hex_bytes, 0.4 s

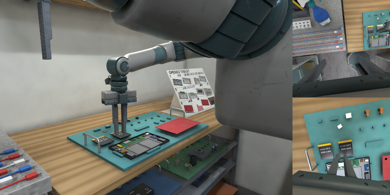R -104 293 769, 0 100 0, 87 0 49, 20. L -269 -5 410, 0 100 0, 66 0 75, 128. Base. Camera 345, 0 20 98, 100 0 0

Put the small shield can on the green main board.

C2E67984B805803FAED7F804800802800800800000800800800
